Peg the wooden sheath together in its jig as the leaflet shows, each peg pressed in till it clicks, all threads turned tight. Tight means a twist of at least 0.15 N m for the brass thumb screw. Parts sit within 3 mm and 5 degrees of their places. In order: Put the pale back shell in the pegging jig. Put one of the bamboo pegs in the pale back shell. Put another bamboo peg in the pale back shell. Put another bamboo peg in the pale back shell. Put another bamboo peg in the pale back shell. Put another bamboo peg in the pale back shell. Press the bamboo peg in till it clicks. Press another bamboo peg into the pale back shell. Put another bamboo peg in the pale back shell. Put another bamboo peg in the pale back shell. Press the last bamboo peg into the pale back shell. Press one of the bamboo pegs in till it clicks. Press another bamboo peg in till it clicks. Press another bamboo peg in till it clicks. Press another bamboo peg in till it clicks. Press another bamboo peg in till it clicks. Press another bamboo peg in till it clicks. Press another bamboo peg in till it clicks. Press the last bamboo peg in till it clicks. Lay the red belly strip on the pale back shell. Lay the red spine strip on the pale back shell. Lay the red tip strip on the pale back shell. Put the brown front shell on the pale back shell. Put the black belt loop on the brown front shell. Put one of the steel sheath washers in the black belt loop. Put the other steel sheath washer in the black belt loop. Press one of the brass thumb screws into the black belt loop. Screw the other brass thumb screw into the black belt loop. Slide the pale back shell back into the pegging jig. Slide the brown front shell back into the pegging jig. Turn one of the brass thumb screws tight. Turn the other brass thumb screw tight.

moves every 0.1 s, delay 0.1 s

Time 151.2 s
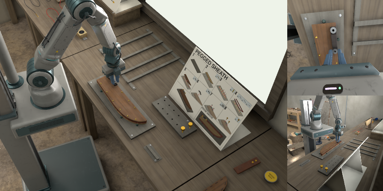C549 R452836564500600499583500556017e431696535

R500505501
R500504500
R500503499
R500503499500500500511
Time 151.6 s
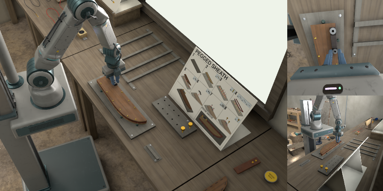C549 R452838564500600500583500556017e432697537

hold
hold
hold
R501498500
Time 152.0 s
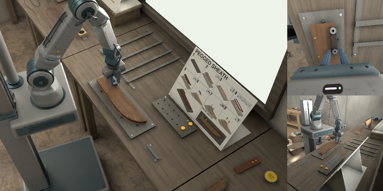C549 R452838564500600499583500556028e432698537

R504490497
R509482492
R522485479
R535494469
